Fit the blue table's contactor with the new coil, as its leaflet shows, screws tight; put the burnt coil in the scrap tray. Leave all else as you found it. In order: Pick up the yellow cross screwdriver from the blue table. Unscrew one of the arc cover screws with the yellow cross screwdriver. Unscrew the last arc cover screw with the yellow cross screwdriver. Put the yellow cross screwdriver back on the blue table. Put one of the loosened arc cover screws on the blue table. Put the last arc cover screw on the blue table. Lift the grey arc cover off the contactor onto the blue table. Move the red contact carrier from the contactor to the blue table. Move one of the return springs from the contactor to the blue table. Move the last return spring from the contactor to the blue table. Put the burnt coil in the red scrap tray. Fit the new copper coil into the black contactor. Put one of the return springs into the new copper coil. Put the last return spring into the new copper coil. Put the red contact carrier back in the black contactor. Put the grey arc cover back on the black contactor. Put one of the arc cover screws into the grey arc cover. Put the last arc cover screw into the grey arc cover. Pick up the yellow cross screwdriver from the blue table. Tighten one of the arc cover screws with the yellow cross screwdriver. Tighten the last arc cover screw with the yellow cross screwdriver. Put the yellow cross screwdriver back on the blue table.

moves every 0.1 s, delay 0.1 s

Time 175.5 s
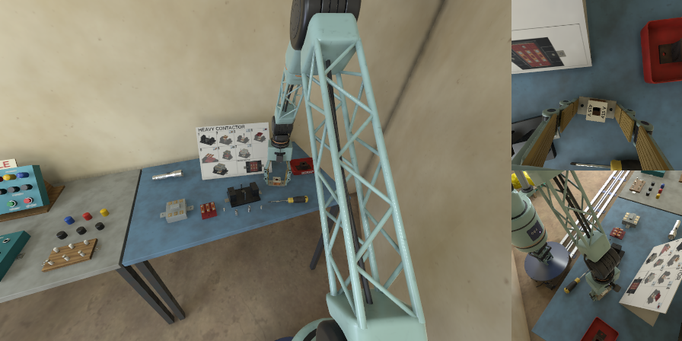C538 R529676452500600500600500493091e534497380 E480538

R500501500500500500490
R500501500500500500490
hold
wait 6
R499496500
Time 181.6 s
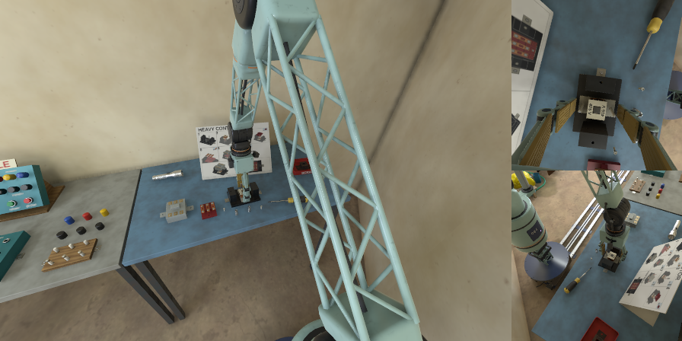C538 R483668426500600500531500405104e505486363 E480538

R501468497500496500500
R502471495499492500460
R503476492499485500460
R504482488499478499460
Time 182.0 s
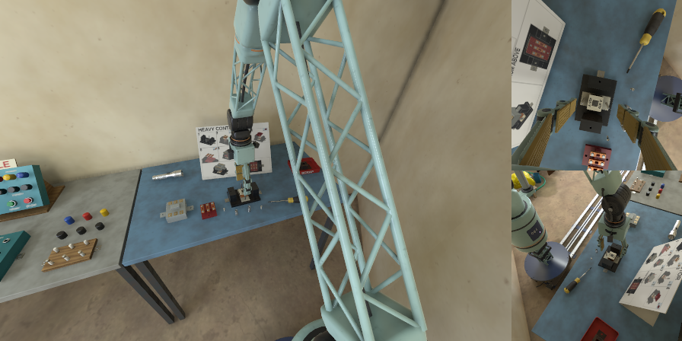C538 R484655424500600501544501410103e508478354 E480538

R505489483499472499500
R506494481500467500460
R507495480499465500460
R507495480499464499465
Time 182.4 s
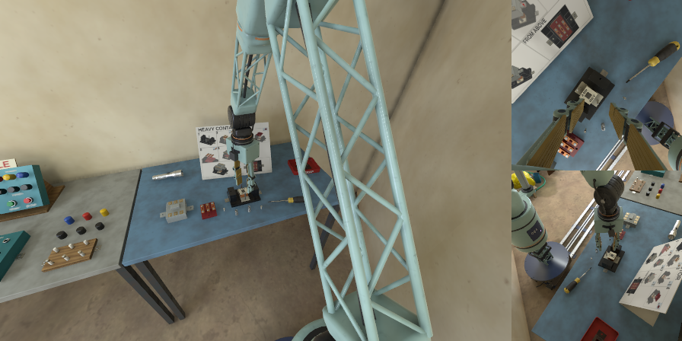C538 R486651416500600501581501441058e510472348 E480538

R506496480499464499500
R507497478499464500500
R507497480499465500500
R506499481499467500500
